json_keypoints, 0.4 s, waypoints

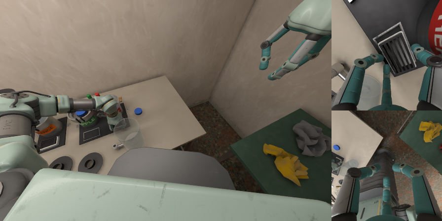R 384 -251 1352, 0 0 -100, -82 -58 0, 32, tips 0 -24 147, 20 12 146, -21 12 146. L 420 361 848, -5 8 -100, 86 51 0, 52, tips 0 68 147, 14 -9 147, -15 -9 146. Base. Camera 99 8 1525, 58 6 -81, 10 -100 0
{"right": {"points": [383.3, -251.4, 1472.5, 404.7, -236.2, 1352.5, 362.3, -266.3, 1352.4], "thumb": [0.0, -24.5, 146.7], "index": [20.5, 11.9, 146.4], "middle": [-20.6, 11.9, 146.3]}, "left": {"points": [425.3, 350.8, 967.9, 450.9, 379.0, 848.5, 388.7, 342.4, 848.3], "thumb": [0.0, 67.9, 146.6], "index": [14.4, -9.0, 147.1], "middle": [-15.0, -8.9, 146.3]}, "base": [0.0, 0.0, 0.000]}

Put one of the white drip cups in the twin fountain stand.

{"right": {"points": [383.4, -251.3, 1472.4, 404.8, -236.1, 1352.5, 362.5, -266.2, 1352.4], "index": [20.8, 12.0, 146.5], "middle": [-20.0, 12.8, 145.8]}, "left": {"points": [415.5, 352.7, 989.2, 443.6, 377.1, 869.5, 380.9, 340.2, 869.3], "thumb": [0.0, 68.3, 146.8], "index": [14.5, -8.9, 147.1], "middle": [-15.2, -8.8, 146.3]}}
